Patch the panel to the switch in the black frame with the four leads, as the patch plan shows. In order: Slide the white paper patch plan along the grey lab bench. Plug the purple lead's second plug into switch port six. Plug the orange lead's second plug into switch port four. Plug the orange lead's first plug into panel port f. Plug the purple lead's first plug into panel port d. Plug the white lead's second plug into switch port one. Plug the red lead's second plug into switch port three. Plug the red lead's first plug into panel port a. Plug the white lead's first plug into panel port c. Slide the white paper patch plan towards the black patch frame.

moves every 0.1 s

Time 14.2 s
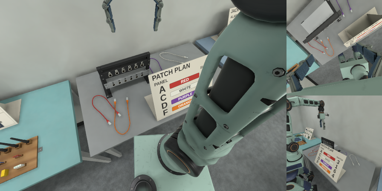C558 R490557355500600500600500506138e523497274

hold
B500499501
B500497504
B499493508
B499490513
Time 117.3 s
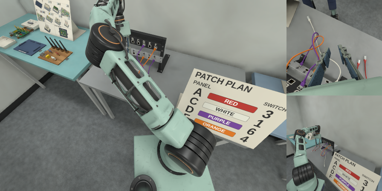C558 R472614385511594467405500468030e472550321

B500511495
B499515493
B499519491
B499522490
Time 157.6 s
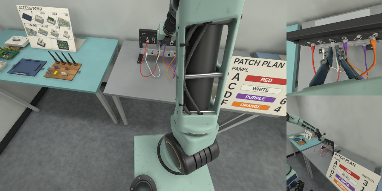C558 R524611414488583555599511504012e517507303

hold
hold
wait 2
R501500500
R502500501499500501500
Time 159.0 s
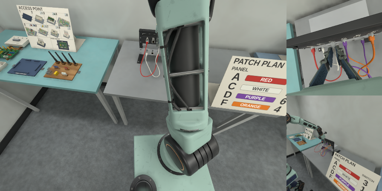C558 R523610415492591540599512491012e510512309

hold
R500501500503499500500
R500501498505498499500
R499500496507496499500
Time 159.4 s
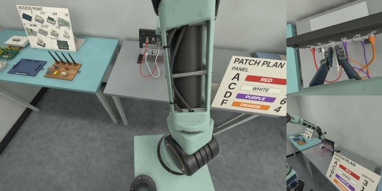C558 R523610415492589544599512494012e511510307

R499499494509494499500
R501499494510493500500
R503499494508494500500
R502500496504497500500
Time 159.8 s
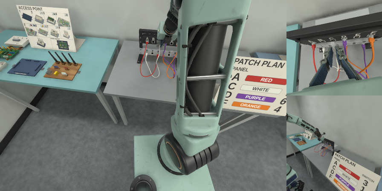C558 R524610412488583555599511504012e518506301

hold
hold
hold
R500500501500500499500
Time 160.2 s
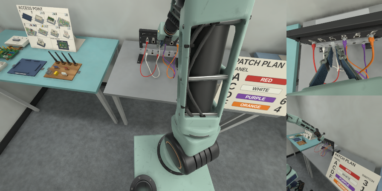C558 R524610412488583555599511504012e518506301

R499501502499501497500
R499501503499503494500
R499501503
R500502503
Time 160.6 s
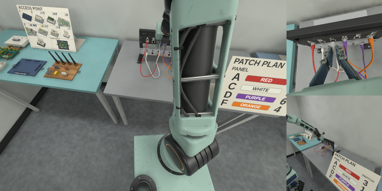C558 R524610413495584554600505502012e514507301

R501502503
R500502503
R500502503
R500502503
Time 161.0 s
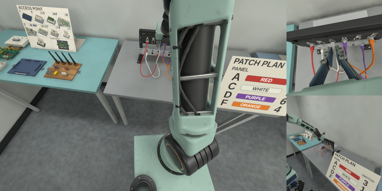C558 R524611414494584554600506502012e514507303

R500501503
R500500500
hold
hold
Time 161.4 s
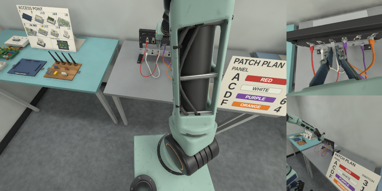C558 R524612414494584554600506502012e514507303

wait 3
R501500501
R502500501499501500500
R501499502495504500500
R498498503491506500500
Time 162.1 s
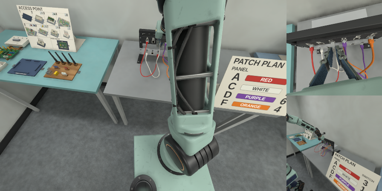C558 R524611415496587550600506498012e512508304

R498497504489507500500
R498497503490507501500
R499498502494504501500
hold
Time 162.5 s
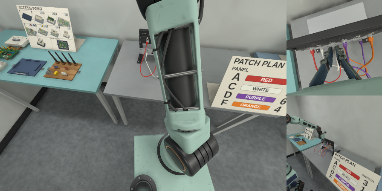C558 R523610416499592539599506489012e506513309

hold
hold
R499498502496502500500
R499497504492504501500
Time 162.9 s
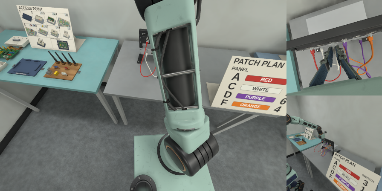C558 R523610416499594535599506487012e506514310

R500498507495503501500
R501500506
R501500505
R500500505
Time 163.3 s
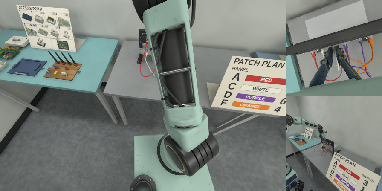C558 R523609419499595532599506485012e505517314

R501500506
R501500507
hold
R501499506
